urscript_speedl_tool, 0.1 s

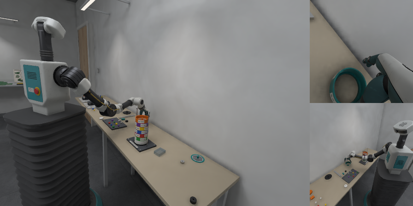R -73 537 1370, 1 100 0, 54 0 84, 96, tips 16 -19 121, 22 113 121, 4 113 125, -10 40 66, -21 39 60. Base. Camera 609, 2 26 97, 100 -7 0

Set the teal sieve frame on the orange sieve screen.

speedl(in_tool([0.003, 0.002, 0.088, 0.00, 0.00, 0.00]), a=5)
rq_move(0)
set_thumb([0.000, 0.000, 0.000])
set_index([0.000, 0.000, 0.000])
set_middle([0.000, 0.000, 0.000])
set_ring([0.000, 0.000, 0.000])
set_little([0.000, 0.000, 0.000])
set_base([0.000, 0.000, 0.00])
